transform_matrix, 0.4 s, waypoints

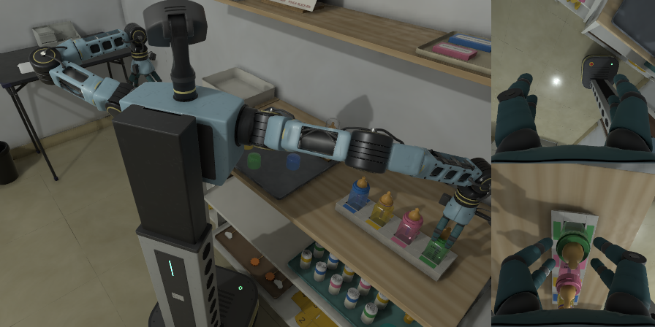R 106 -774 136, 0 0 -100, -92 40 0, 56, tips 18 -36 130, 19 37 131, -19 36 131, -19 -36 131. L 329 340 290, 0 0 -100, 0 -100 0, 112, tips 19 66 131, 19 -66 131, -19 -66 131, -19 66 131. Base. Camera -681 -446 893, 73 27 -62, 34 -94 0
right matrix: -0.400 -0.917 -0.001 0.106 -0.917 0.400 0.003 -0.774 -0.002 0.002 -1.000 0.136; gripper: 0.056; thumb: 0.018 -0.036 0.130; index: 0.019 0.037 0.131; middle: -0.019 0.036 0.131; ring: -0.019 -0.036 0.131
left matrix: 1.000 0.000 -0.002 0.329 0.000 -1.000 0.000 0.340 -0.002 0.000 -1.000 0.290; gripper: 0.112; thumb: 0.019 0.066 0.131; index: 0.019 -0.066 0.131; middle: -0.019 -0.066 0.131; ring: -0.019 0.066 0.131
base: 0.000 0.000 0.000

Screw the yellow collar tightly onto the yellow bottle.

right matrix: -0.267 -0.964 0.000 0.121 -0.964 0.267 -0.001 -0.760 0.001 0.000 -1.000 0.201; gripper: 0.057; thumb: 0.018 -0.036 0.131
left matrix: 1.000 0.000 -0.001 0.329 0.000 -1.000 0.001 0.340 -0.001 -0.001 -1.000 0.290
